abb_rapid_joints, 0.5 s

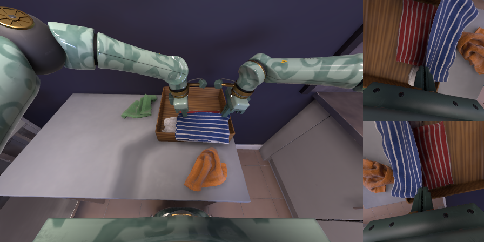R joints 110 43 -114 102 -103 75 -56, 504 -189 939, 5 15 -99, 100 0 5, 2. L joints 113 8 -119 85 127 -65 -4, 508 -15 938, 5 -16 -99, -100 1 -6, 2. Torso joints 310. Base. Head 0 52. Camera 153 0 1338, 61 0 -79, 0 -100 0
T_ROB_R: MoveAbsJ [110.0,42.9,-114.0,101.9,-103.0,75.1,-55.7], vmax, fine, tool0;
T_ROB_R: g_MoveTo 1.7;
T_ROB_L: MoveAbsJ [113.3,7.5,-119.4,85.0,126.9,-64.9,-3.8], vmax, fine, tool0;
T_ROB_L: g_MoveTo 2.1;
Set_torso [309.8];
Set_base [0.0,0.0,0.0];
Set_head [0.0,52.0];

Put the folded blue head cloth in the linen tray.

T_ROB_R: MoveAbsJ [105.6,38.8,-113.7,92.5,-102.3,72.5,-59.8], vmax, fine, tool0;
T_ROB_R: g_MoveTo 0.3;
T_ROB_L: MoveAbsJ [107.3,6.3,-118.5,75.8,125.3,-64.5,-9.8], vmax, fine, tool0;
T_ROB_L: g_MoveTo 1.3;
Set_base [0.0,0.1,0.0];
Set_head [0.1,52.0];
